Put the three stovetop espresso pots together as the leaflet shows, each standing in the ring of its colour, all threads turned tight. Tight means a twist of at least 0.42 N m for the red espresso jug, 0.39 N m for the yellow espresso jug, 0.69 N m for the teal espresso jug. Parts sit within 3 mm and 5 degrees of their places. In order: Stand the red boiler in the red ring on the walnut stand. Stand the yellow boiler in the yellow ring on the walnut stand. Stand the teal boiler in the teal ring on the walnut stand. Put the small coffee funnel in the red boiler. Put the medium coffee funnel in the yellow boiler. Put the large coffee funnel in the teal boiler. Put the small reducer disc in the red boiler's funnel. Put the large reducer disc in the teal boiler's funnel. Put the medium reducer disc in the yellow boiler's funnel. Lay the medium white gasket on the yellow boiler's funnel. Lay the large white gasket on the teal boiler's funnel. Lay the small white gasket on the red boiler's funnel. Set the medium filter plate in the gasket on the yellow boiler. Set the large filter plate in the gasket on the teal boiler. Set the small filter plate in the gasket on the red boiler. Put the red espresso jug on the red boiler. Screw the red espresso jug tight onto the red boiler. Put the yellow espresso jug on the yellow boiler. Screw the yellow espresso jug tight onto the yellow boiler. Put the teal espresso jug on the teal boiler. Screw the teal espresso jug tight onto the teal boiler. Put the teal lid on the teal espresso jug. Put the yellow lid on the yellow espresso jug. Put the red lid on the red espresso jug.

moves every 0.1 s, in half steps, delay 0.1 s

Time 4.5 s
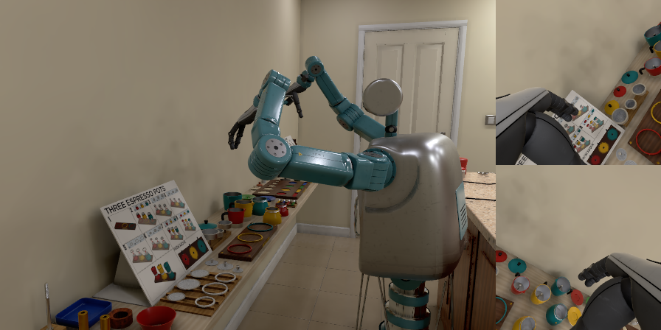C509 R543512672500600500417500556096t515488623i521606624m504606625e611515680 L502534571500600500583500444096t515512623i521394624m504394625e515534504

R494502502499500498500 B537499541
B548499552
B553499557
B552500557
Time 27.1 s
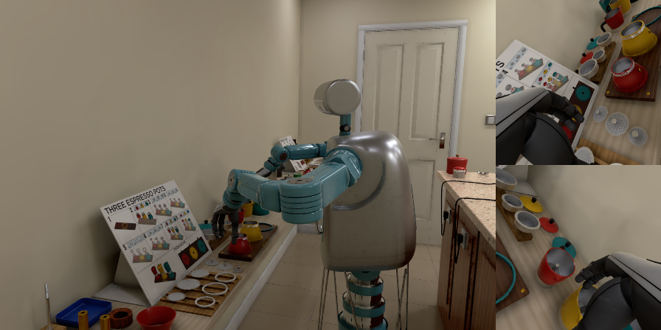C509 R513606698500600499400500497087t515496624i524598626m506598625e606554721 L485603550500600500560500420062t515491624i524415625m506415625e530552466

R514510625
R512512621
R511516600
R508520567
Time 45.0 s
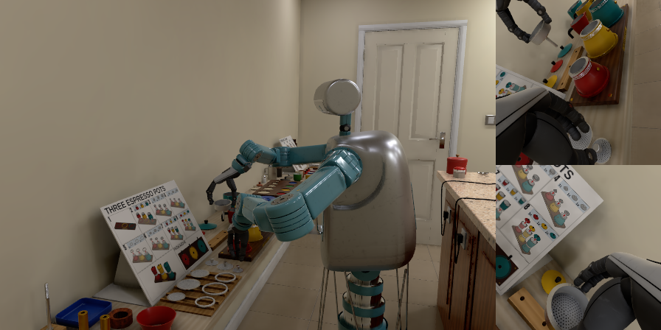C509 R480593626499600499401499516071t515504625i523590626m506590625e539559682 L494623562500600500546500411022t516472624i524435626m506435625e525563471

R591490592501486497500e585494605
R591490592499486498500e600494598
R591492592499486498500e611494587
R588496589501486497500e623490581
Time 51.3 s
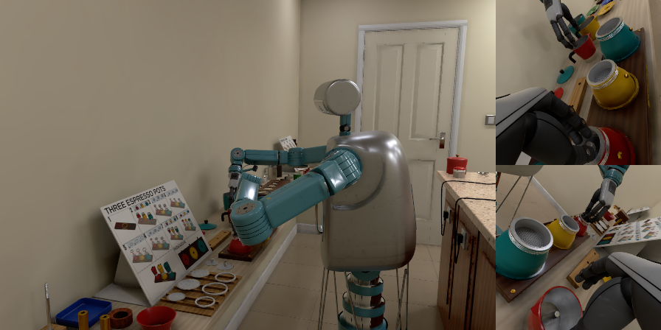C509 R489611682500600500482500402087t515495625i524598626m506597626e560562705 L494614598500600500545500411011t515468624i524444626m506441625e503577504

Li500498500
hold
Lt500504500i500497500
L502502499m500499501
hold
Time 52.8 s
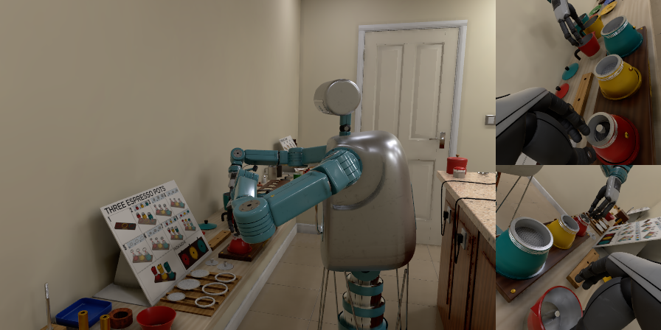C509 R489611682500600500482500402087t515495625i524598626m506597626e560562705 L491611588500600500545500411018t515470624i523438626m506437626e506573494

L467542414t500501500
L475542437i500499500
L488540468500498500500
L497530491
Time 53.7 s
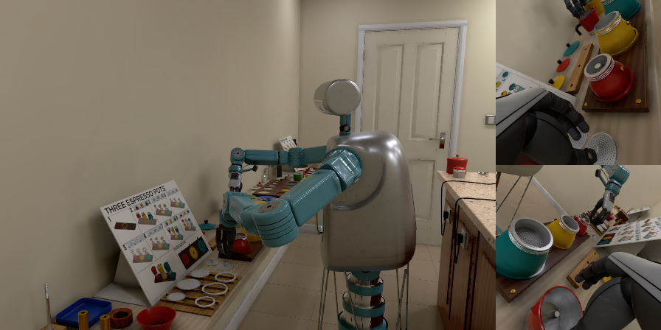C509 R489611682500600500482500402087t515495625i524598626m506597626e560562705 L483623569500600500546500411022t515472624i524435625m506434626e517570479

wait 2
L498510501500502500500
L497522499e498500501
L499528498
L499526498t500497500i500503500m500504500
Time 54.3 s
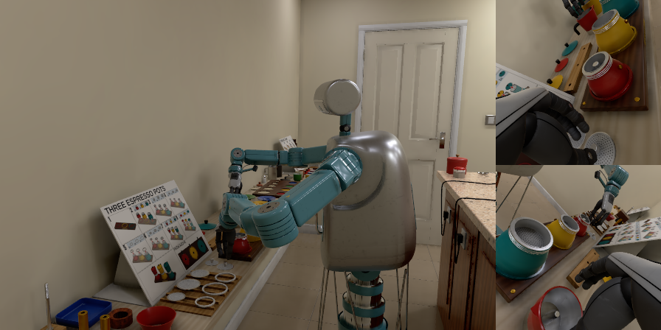C509 R489611682500600500482500402087t515495625i524598626m506597626e560562705 L483625569500600500545500411022t515472624i524435625m506434626e517570480

L500526500t500495500i500505500m500506500
L500524500t500495500
L500516500t500495500i500505500m500506500
Lt500496500i500505500m500506500
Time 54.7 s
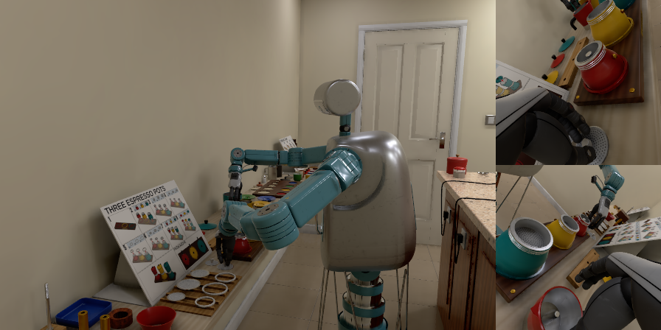C509 R489611682500600500482500402087t515495625i524598626m506597626e560563706 L483631569500600500545500411014t515468624i524439625m506439626e517572480

Lt500496500i500505500m500506500
L500500500t500495500i500506500m500506499
Lt499500500i500506500m500501499
Lt500498499i499503500m500503499
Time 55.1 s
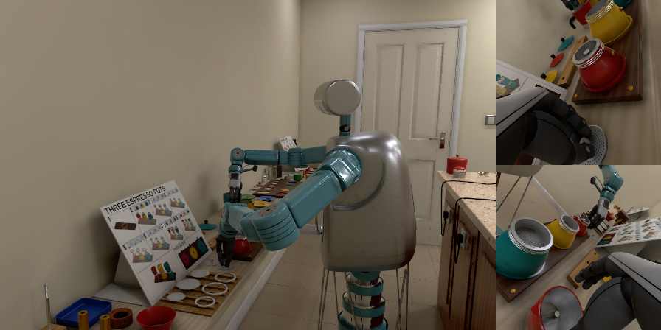C509 R489611682500600500482500402087t515495625i524598626m506597626e560563706 L483631569500600500545500411005t516465625i524444626m507444626e517572480

Lt500497499i499500500
Lm500503499
L500490500i500499499
L500472500
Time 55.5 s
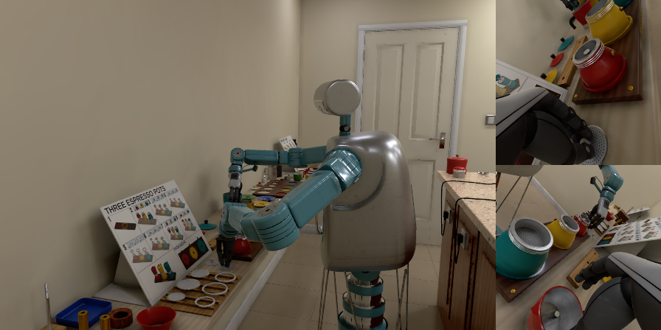C509 R489611682500600500482500402087t515495625i524598626m506597626e560563705 L483631569500600500545500411005t515465625i524446626m507445626e517572480

L502444506
L505414515
L513406540
L524422572
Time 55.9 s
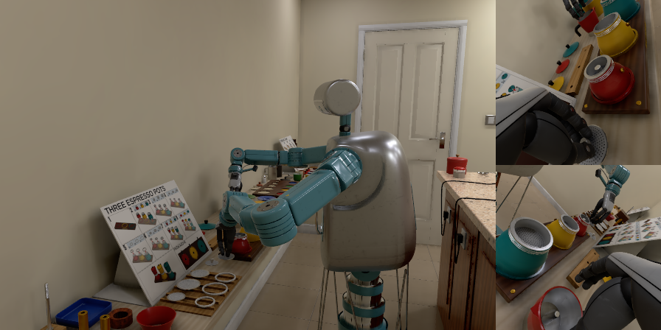C509 R489611682500600500482500402087t515495625i524598626m506597626e560563705 L483620570500600500546500411005t516465625i524445625m507445626e516569480

L533446596
L536470610e439520601
L541486617
L541492619
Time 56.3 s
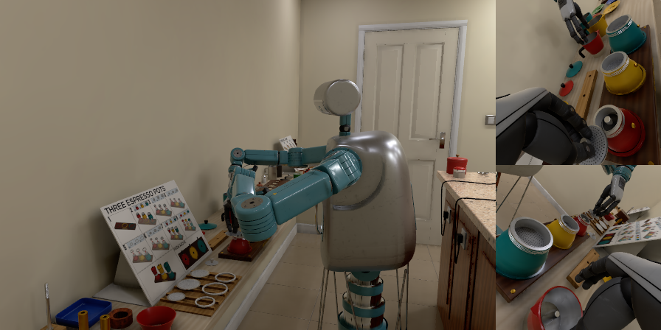C509 R489611682500600500482500402087t515495625i524598626m506597626e560562705 L490607589500600500545500411005t516465625i524445625m507445626e505571496

L541492617
L541490617502500499500
L541492617
L541492617e497496625
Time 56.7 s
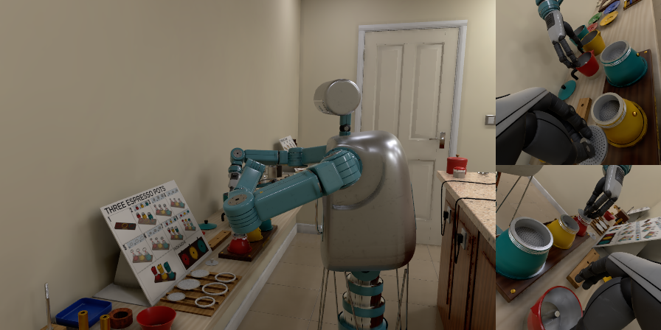C509 R489611682500600500482500402087t515495625i524598626m506597626e560562705 L499605615501600500546500411005t516465625i524445625m507445626e497576524

L541492617e505488624
L541492617
L540494615
L539496612e530472604
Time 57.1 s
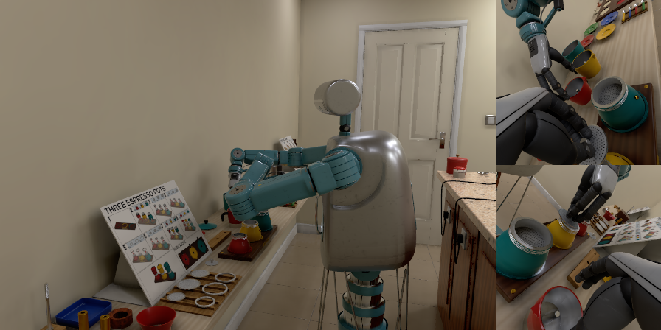C509 R489611682500600500482500402087t515495625i524598626m506597626e560562705 L508604640501600500546499411005t516465625i524445625m507445626e499574551

L531502591e521458582
L521510563e512462551
L510514533e507478525
L502506512
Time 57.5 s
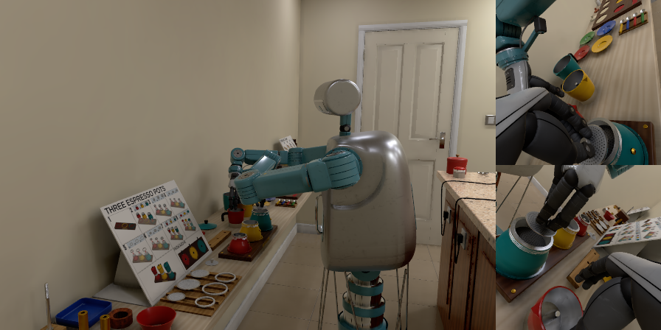C509 R489611682500600500482500402087t515495625i524598626m506597626e560563705 L515604660500600499546499411005t516465625i524445625m507445626e504567569

hold
hold
hold
hold
L496510501e497496499
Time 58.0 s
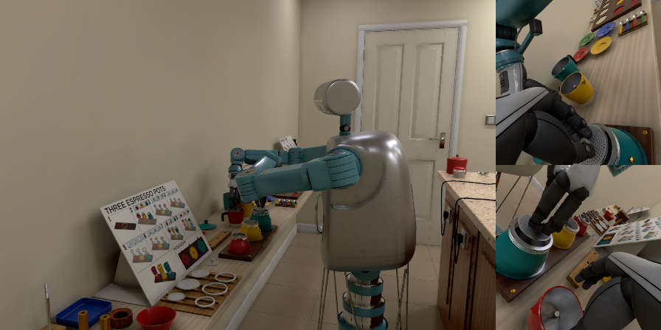C509 R489611682500600500482500402087t515495625i524598626m506597626e560562705 L516605662501600500546500411005t516465625i524445625m507445626e504566570

L494518502e497494499
L494520502e497494499
L498518501e497496499
L499518498e499502498
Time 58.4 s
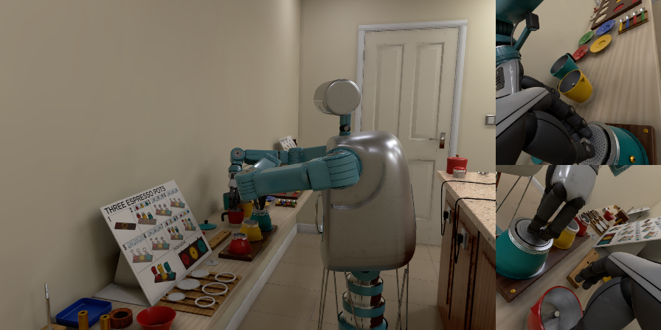C509 R489611682500600500482500402087t515495625i524598626m506597626e560562705 L515608662500600500546500411005t516465625i524445625m507445626e504565570

L499516498t499497499m500502499
L500512500t500499500m500501500
Lt500501500i500499500m500499500
L500502500t500502500i500498500m500499500
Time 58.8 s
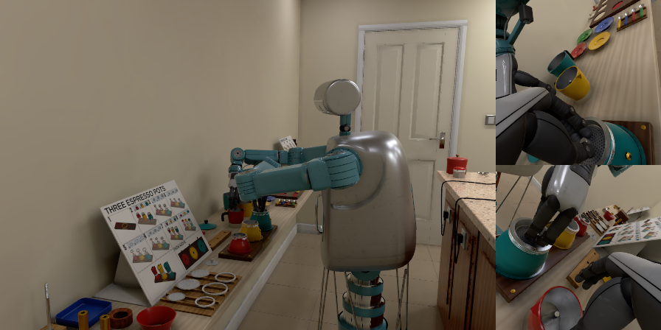C509 R489611682500600500482500402087t515495625i524598626m506597626e560562705 L515611662501600500546500411005t516465625i524445625m507445626e504566569

Lt500502500i500497500m500498500
Lt500503500i500497500m500497500
Li500497500m500496500
Lt500501500m500496500
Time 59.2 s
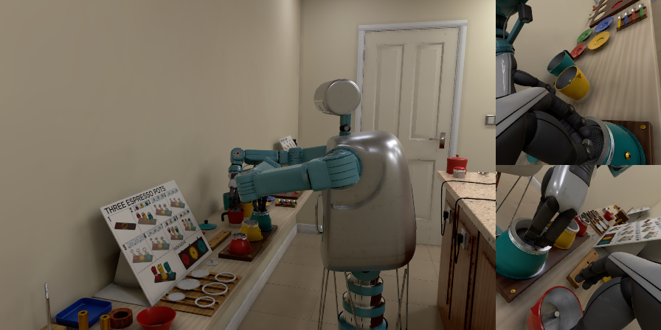C509 R489611682500600500482500402087t515495625i524598626m506597626e560562705 L515612662501600500545500411010t516468625i524442625m507443626e504566569

Lm500496500
Lm500496500
Lm500496501
hold
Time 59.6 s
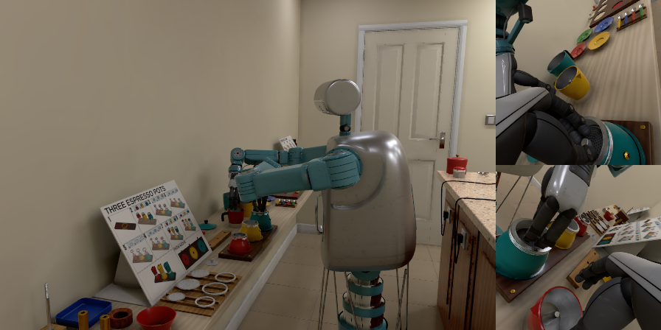C509 R489611682500600500482500402087t515495625i524598626m506597626e560562705 L515611662500600501546500411013t516469625i524440625m507441625e504566569

hold
L501484502
L497466497t500502500i500498500m500494501
L485460471t500504500i500495500m500493500e478466474
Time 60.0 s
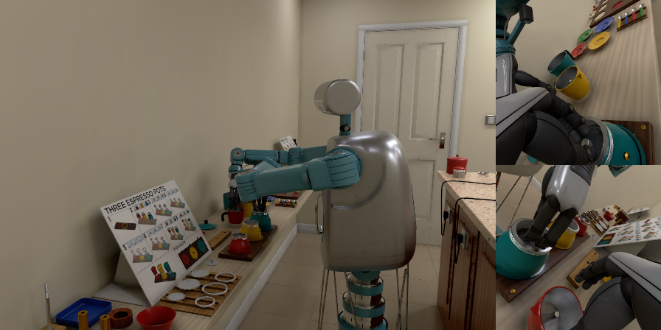C509 R489611682500600500482500402087t515495625i524598626m506597626e560562705 L515610662500600501546500411014t516469625i524440625m507439626e504565569

L469466439t500503499i500495500m500496499e464468443
L455484412m500499499e460486414
L448502400m500501499
L446510394m500501500
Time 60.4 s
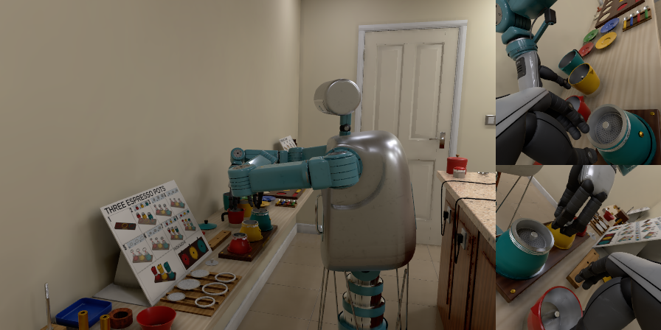C509 R489611682500600500482500402087t515495625i524598626m506597626e560562705 L509604650500600501546501411022t516472624i524435625m507433626e497560558

L446514394t499500500
L446514394
L446514394498500501500e499496387
L446514394e506490389
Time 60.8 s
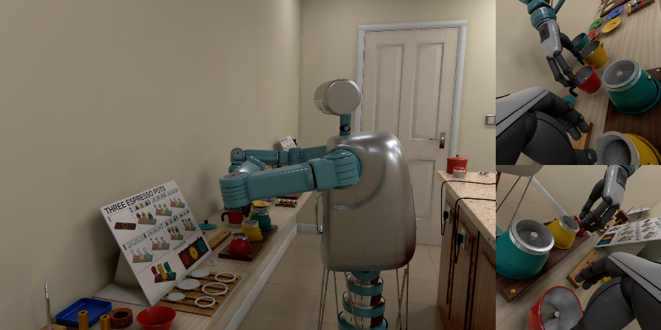C509 R489611682500600500482500402087t515495625i524598626m506597626e560562705 L497606628500600501546501411022t515472624i524435625m507434625e493562533

L446512394
L446514394
L446514394
L446516394
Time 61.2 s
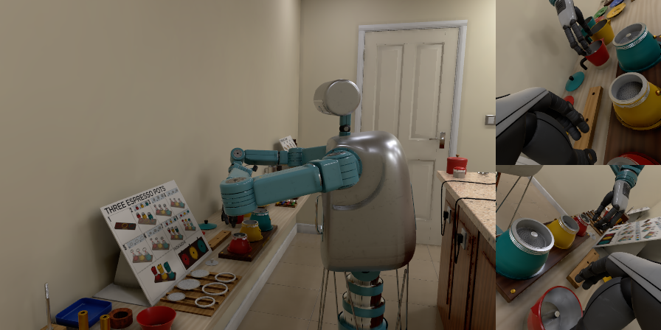C509 R489611682500600500482500402087t515495625i524598626m506597626e560563706 L485609605500600501545501411022t515472624i524435625m507434625e496561509

L448518398
L454534408e538496435
L462550425e530500455
L477552455
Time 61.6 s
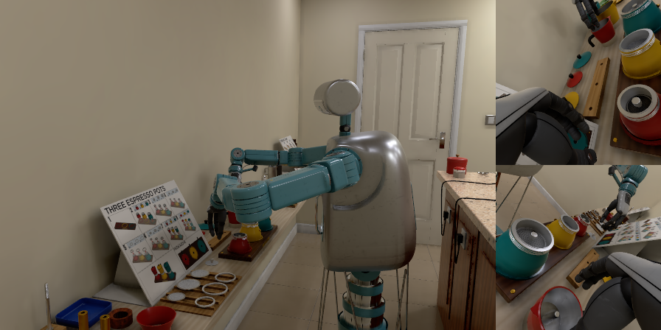C509 R489610682500600500482500402087t515495625i524598626m506597626e560562705 L474614583500600501545501411022t515472624i524435625m507434625e504560491

L492544484
L500524500
L501508502
hold
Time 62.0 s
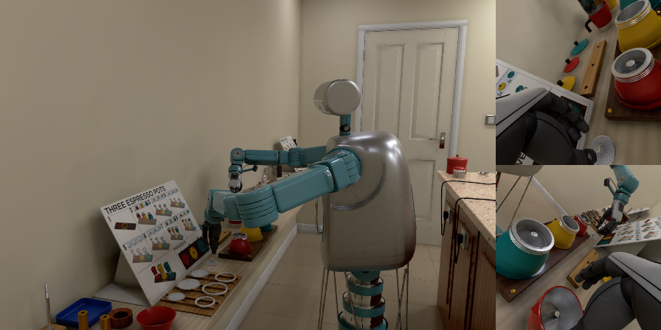C509 R489611682500600500482500402087t515495625i524598626m506597626e560562705 L471623577500600500545500411022t515472624i524435625m507434625e506562489

hold
L500512500
L501522497498500501500
L501528497
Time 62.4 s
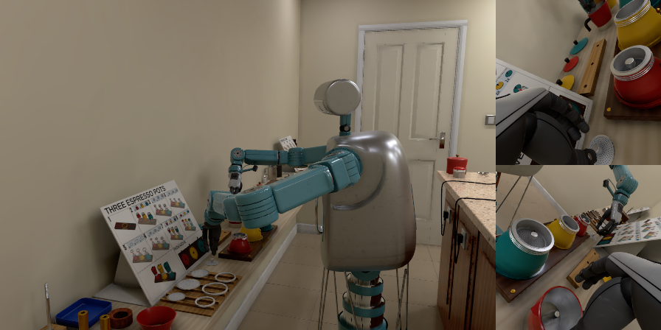C509 R489611682500600500482500402087t515495625i524598626m506597626e560562705 L471624577500600500545500411022t515472624i524435625m507434625e506562489

L499526498t500498500i500502500m500503500
L500526500t500496500i500504500m500505500
L500524500t500496500i500504500m500506500
L500516500t500496500i500505500m500506500
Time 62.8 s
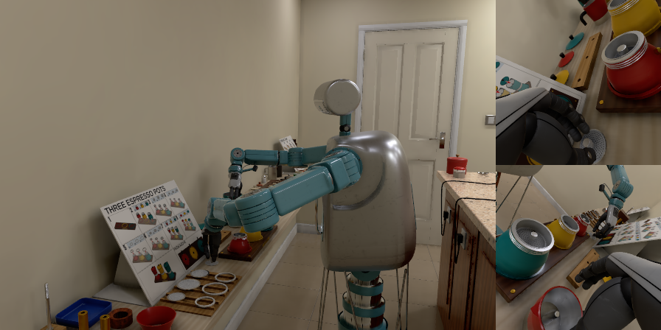C509 R489611682500600500482500402087t515495625i524598626m506597626e560562705 L471630577500600499545500411017t515469624i524437625m507438626e507565490

L500506500t500496500i500505500m500506500
Lt500496500i500505500m500506500
Lt500496500i500505500m500506500
Lt500496500i500505500m500506499
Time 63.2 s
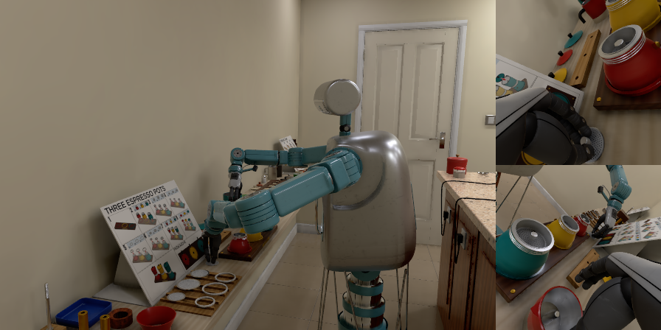C509 R489611682500600500482500402087t515495625i524598626m506597626e560562705 L471631577500600499545500411007t515465624i524443625m507445626e507566490

Lt500499500i499501500m500502499
L500498500
L500480500
L501456502t500498499
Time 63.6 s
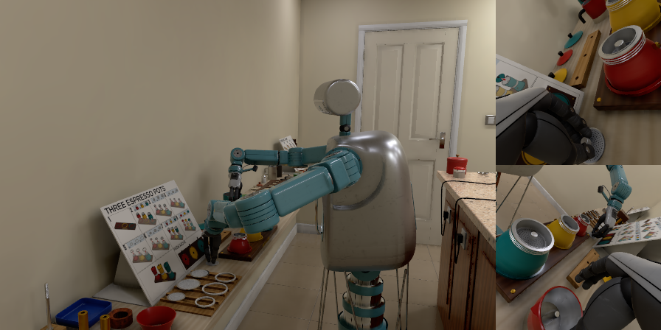C509 R489611682500600500482500402087t515495625i524598626m506597626e560562705 L471631577500600499545500411006t515466625i524444626m507446626e507566490

L506424511
L518404525
L535412555e474470529
L554436583e462480554
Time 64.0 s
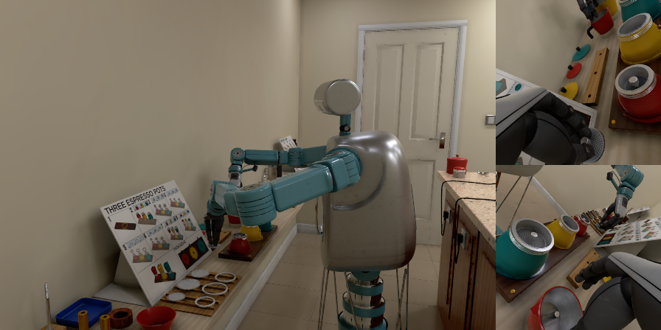C509 R489611682500600500482500402087t515495625i524598626m506597626e560562705 L473614581499600500546500411006t515465624i524444626m507446626e506561489

L564464600e457496575
L567484608e457506592
L570492609
L569494607
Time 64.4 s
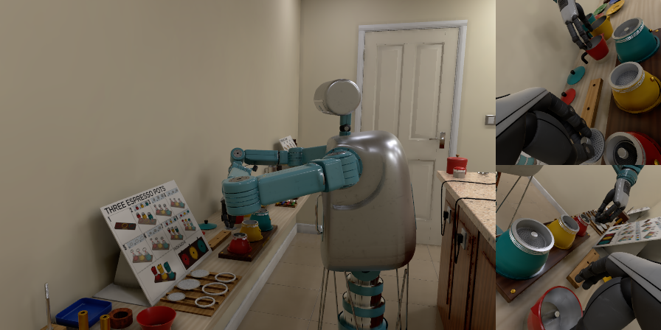C509 R489611682500600500482500402087t515495625i524598626m506597626e560562705 L487607602500600499546499411006t515465624i524444626m507446626e497559505

L568496603
L563500596
L548508572
L530514547
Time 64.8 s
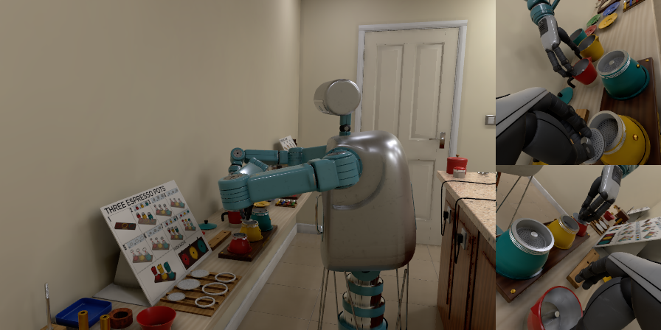C509 R489611682500600500482500402087t515495625i524598626m506597626e560562705 L502607624500600499545499411006t515465624i524444626m507446626e493562529

L514512520
L504504505
hold
hold
L496508501e499498498
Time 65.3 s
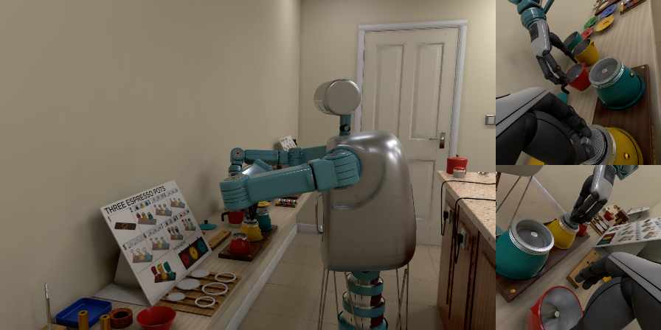C509 R489611682500600500482500402087t515495625i524598626m506597626e560562705 L504608628500600499546500411006t515465624i524444626m507446626e493564536

L494516502e499502498
L496518501
L498516501t500499500m499500500
L500510500m499500500
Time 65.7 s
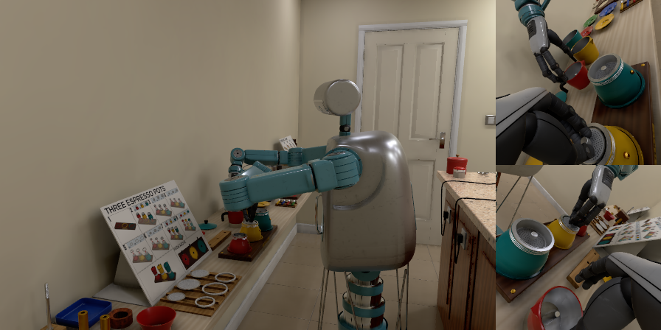C509 R489611682500600500482500402087t515495625i524598626m506597626e560563705 L503612628500600499546500411006t515465624i524444626m507446626e493565536

L500506500t500501500i500499500m500499500
Lt500501500i500498500
Lt500502500i500497500m501498500
Lt500503500i500497500m500497500
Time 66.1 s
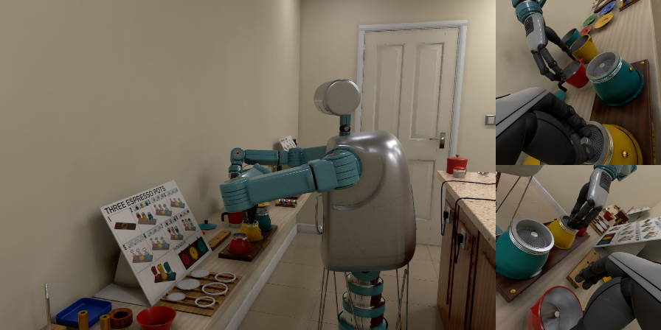C509 R489611682500600500482500402087t515495625i524598626m506597626e560563706 L503613628500600499546500411007t515466625i524443626m506445626e493566536

Lt500502500i500497500m500495500
Lt500499500m500495500
Lm500497500
L500498500i500500499
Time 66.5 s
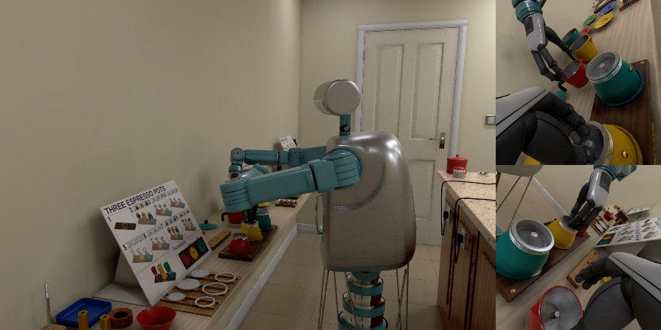C509 R489611682500600500482500402087t515495625i524598626m506597626e560563705 L503613628500600499545500411013t515468625i524439626m507441625e493566536

L500480500i500501500
L499464492t500502500i500498500m500498500
L491466457500504500500t500508500i500492500m500492500
L482478417500510500500t500513500i500487500m500487500
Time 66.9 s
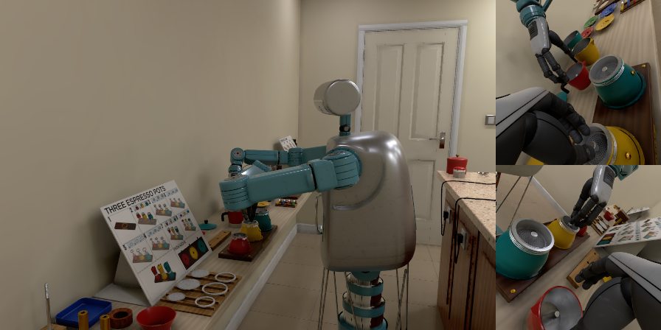C509 R489611682500600500482500402087t515495625i524598626m506597626e560563705 L503609627500600500545500411013t515467625i524439626m507439626e493564535

L477494391502512499500t500517500i500484500m500483500e512484376
L474508382502512499500t500518500i500483500m500482500
L474514377499514498500t500517500i500484500m500483500
L474516377499514498500i500489500
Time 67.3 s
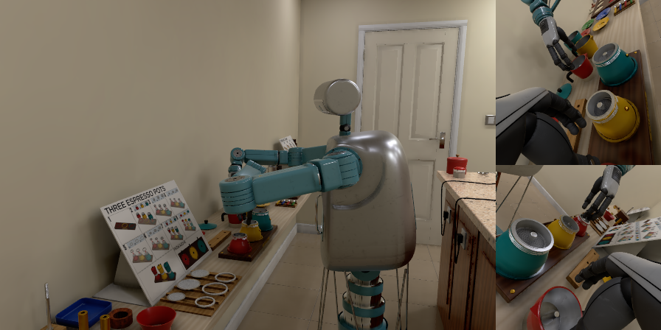C509 R489610682500600500482500402087t515495625i524598626m506597626e560562705 L498607606499600501538501408047t515484625i524422626m507421626e495561511

L472514378500512500500
L474514377500512500500
L475514379499514498500
L473516380499514498500
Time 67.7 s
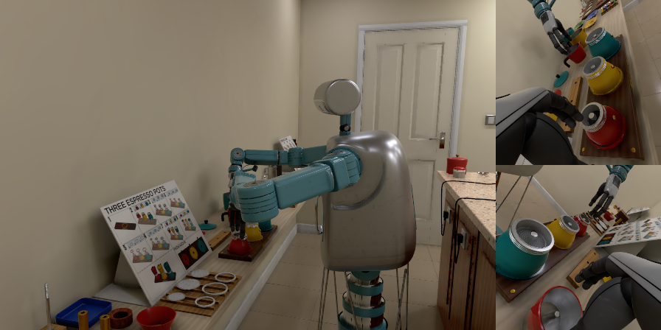C509 R489611682500600500482500402087t515495625i524598626m506597626e560562705 L493610580499600501529501404069t515495625i524411626m507411626e509558484

L472518378500514500500
L473520380500514500500
L475534392500512500500
L480548409500510500500
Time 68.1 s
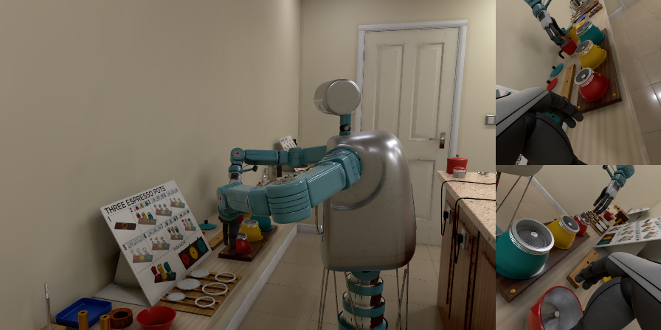C509 R489611682500600500482500402087t515495625i524598626m506597626e560562705 L487614553500600502519502402070t515496625i524411626m507410626e526553469

L488554445498506501500
L497546480
L499528498
hold
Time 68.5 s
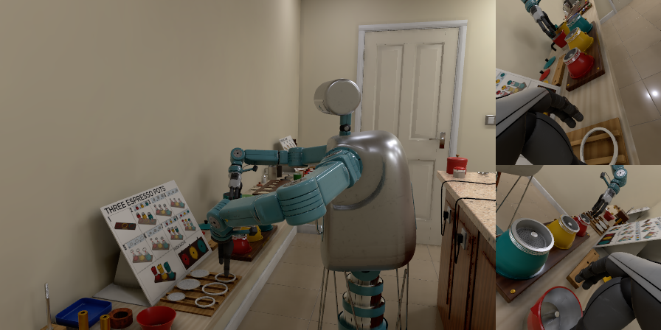C509 R489611682500600500482500402087t515495625i524598626m506597626e560562705 L484624541500600502515502401070t515496625i524411626m507410626e530553466

L500500500
hold
L500502500500502500500
L501510502500504500500
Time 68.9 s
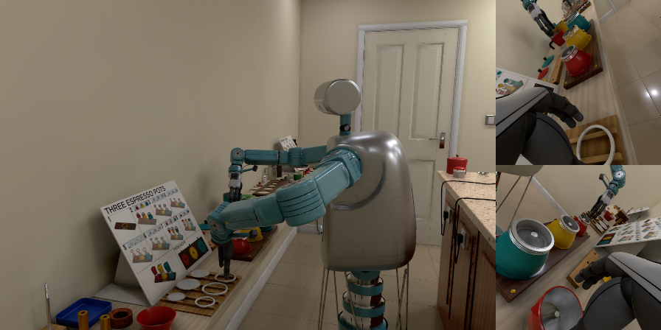C509 R489611682500600500482500402087t515495625i524598626m506597626e560562705 L484625541500600502514502401070t515496625i524411626m507410626e530554466

L503520501500506500500
L503524501
L500524500t500499500i500502500m500503500
L500516500t500497500i500504500m500505500
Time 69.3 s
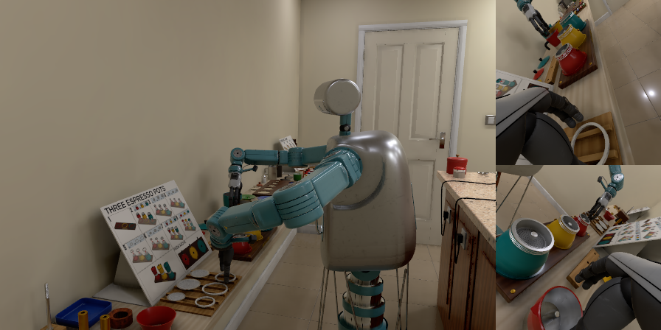C509 R489611682500600500482500402087t515495625i524598626m506597626e560562705 L484629541500600502511502401070t515496625i524411626m507410626e529555467

hold
L500502500t500497500i500504500m500504500
Lt500497500
Lt500497500
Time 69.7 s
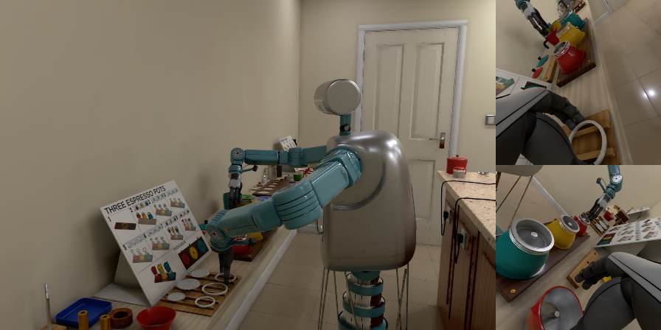C509 R489611682500600500482500402087t515495625i524598626m506597626e560562705 L484631541500600502512502401062t515493625i524416626m507416626e528556467

Lt500501500i500499500
Lt500501500i500499500
Lt500500499i500501500m500501500
L500496500t500499500i500501500
L500480500
L501460504i500501500m500502500
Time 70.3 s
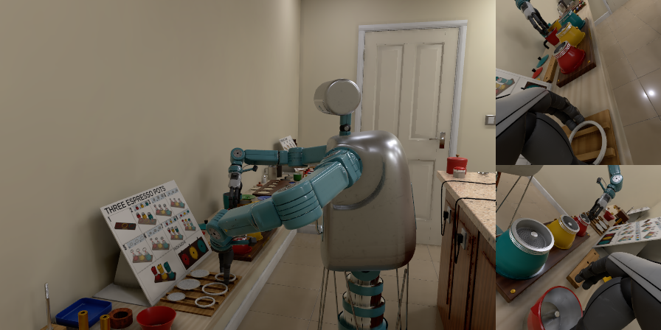C509 R489611682500600500482500402087t515495625i524598626m506597626e560562705 L484630541500600502511502401061t515492624i524417626m507417626e528555467

L504438522t500499500
L510424545500498500500
L518438579500496500500e470496517
L524464606500494500500t500499500e445504535
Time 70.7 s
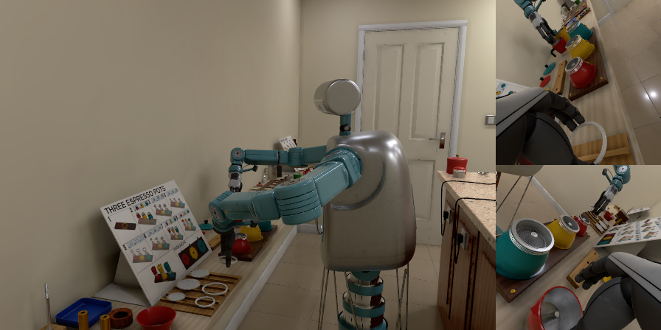C509 R489611682500600500482500402087t515495625i524598626m506597626e560562705 L486616548500600502513502401059t515492625i524417626m507418626e529553467

L526478618500492500500
L527484620500492500500i500501500
L528486622502492499500
L528486622502492499500
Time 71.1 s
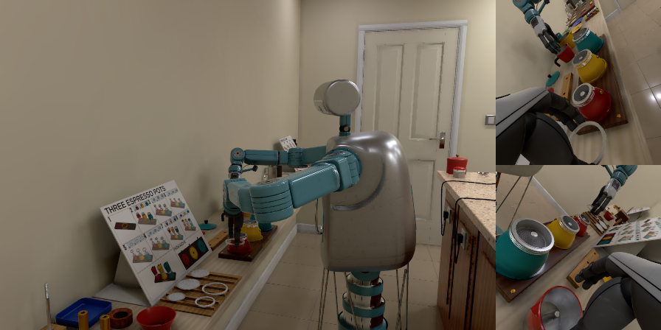C509 R489611682500600500482500402087t515495625i524598626m506597626e560563706 L492612573499600501518501402059t515492625i524418626m507418626e515555477

L527486620502492499500t500499500
L527486620502492499500e437510613
L527486620500492500500m500501500
L527486620500494500500
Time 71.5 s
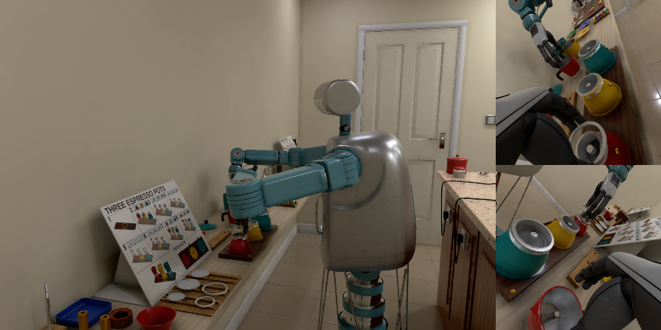C509 R489610682500600500482500402087t515495625i524598626m506597626e560562705 L498609599500600501523501403058t515491624i524418626m507418626e500559499

L527490616502494499500t500499500m500500499
L526494606503494501500m500501500
L518502579501494502500
L512510549
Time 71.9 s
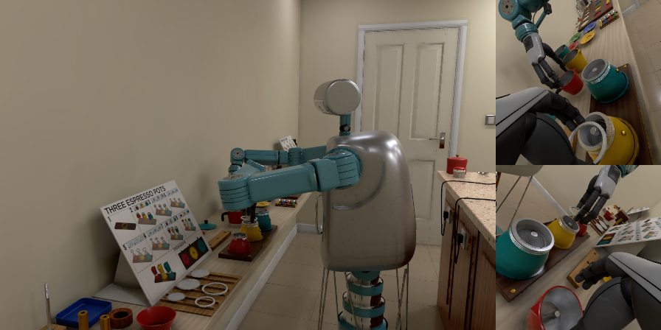C509 R489611682500600500482500402087t515495625i524598626m506597626e560562705 L504607623500600501528501404058t515491624i524418626m507418625e493562526

L506510523
Lt500499500i500501500
hold
hold
Li500499500m500499500
